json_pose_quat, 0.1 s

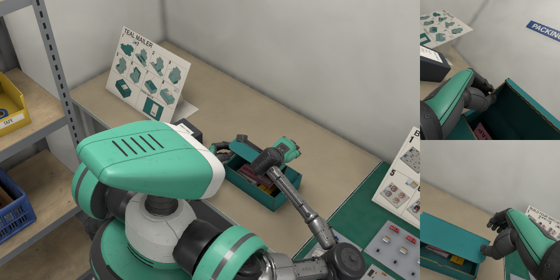R 527 -32 236, 34 20 -92, 94 -10 32, 44, tips 15 17 124, 21 76 126, 4 77 125, -12 77 121, -27 79 110. L 557 159 128, 90 -43 -6, -43 -87 -25, 0, tips 17 -41 124, 21 -57 127, 3 -53 125, -12 -56 120, -28 -49 110. Base. Camera -379 -485 1269, 56 45 -70, 63 -77 0
{"right": {"position": [0.527, -0.032, 0.236], "rotation": [0.042, 0.715, 0.669, 0.198], "gripper": 0.044, "thumb": [0.015, 0.017, 0.124], "index": [0.021, 0.076, 0.126], "middle": [0.004, 0.077, 0.125], "ring": [-0.012, 0.077, 0.121], "little": [-0.027, 0.079, 0.110]}, "left": {"position": [0.557, 0.159, 0.128], "rotation": [0.064, 0.684, -0.251, 0.682], "gripper": 0.000, "thumb": [0.017, -0.041, 0.124], "index": [0.021, -0.057, 0.127], "middle": [0.003, -0.053, 0.125], "ring": [-0.012, -0.056, 0.120], "little": [-0.028, -0.049, 0.110]}, "base": [0.000, 0.000, 0.000]}

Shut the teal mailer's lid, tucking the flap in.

{"right": {"position": [0.539, -0.009, 0.238], "rotation": [0.050, 0.692, 0.709, 0.122], "gripper": 0.045, "index": [0.021, 0.077, 0.125], "little": [-0.028, 0.079, 0.110]}, "left": {"position": [0.558, 0.158, 0.125], "rotation": [0.067, 0.684, -0.256, 0.680], "thumb": [0.012, -0.061, 0.115], "index": [0.020, -0.039, 0.120], "middle": [0.004, -0.049, 0.123]}}
